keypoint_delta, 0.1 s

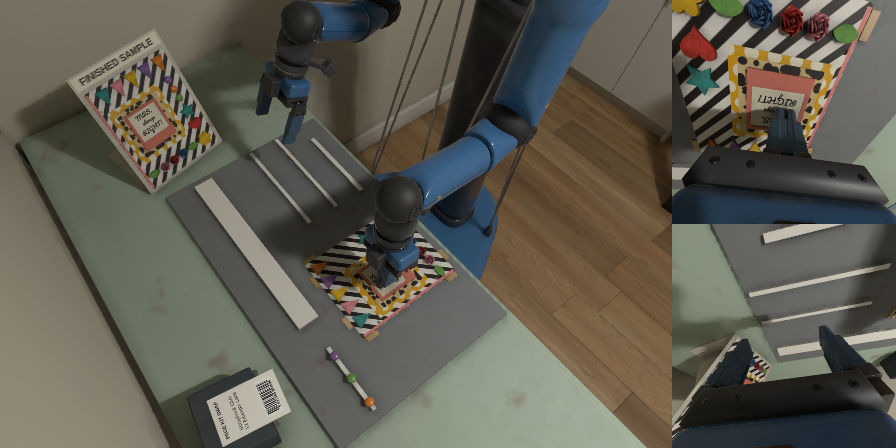R -130 766 740, -30 93 -22, 60 0 -80, 94. L 94 856 422, -1 99 -12, 60 -9 -79, 3. Base. Camera 1692, 0 84 54, 100 0 0

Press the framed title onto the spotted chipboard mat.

R500500500 L500504500503500496497501504 B500500500
